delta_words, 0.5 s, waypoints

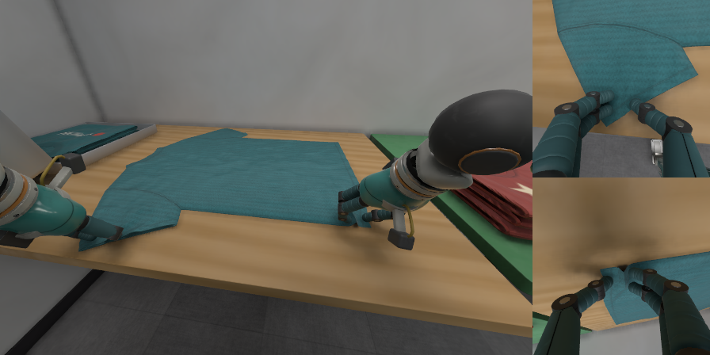R 182 251 287, -4 85 52, -98 -13 14, 21, tips 0 -20 146, 12 18 147, -12 17 147. L -291 251 242, -6 85 52, 98 16 -14, 21, tips 0 20 145, 12 -18 146, -12 -19 146. Base. Head 8 30. Camera 271, 0 50 87, 100 0 0

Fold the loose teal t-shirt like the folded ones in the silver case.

R left 7 down 4 away 1 tipleft 1 close 18t500509500i500492501m500489500 L down 4 tipleft 1 close 13t500494500i500508500m500506500 B500500500
